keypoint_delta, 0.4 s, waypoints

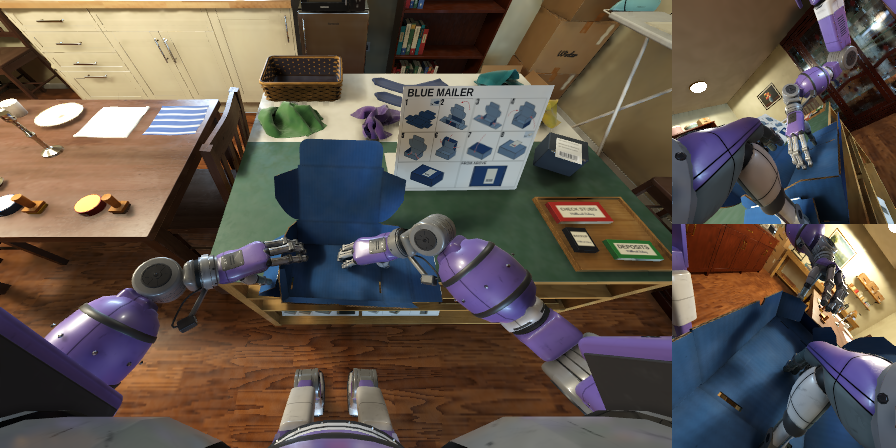R 76 564 235, -2 99 15, -100 -3 3, 96, tips 15 -12 123, 21 101 126, 4 107 126, -13 107 122. L -117 486 190, 53 82 22, -76 57 -31, 96, tips 15 11 123, 21 -105 124, 4 -106 126, -13 -107 122. Base. Head 0 57. Camera 578, 0 84 54, 100 0 0

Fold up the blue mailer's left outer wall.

R502514497489500499509500496t504508502i503494501m500500499r500500500 L439505493533491519508466523t502497501m500500500 B500500500
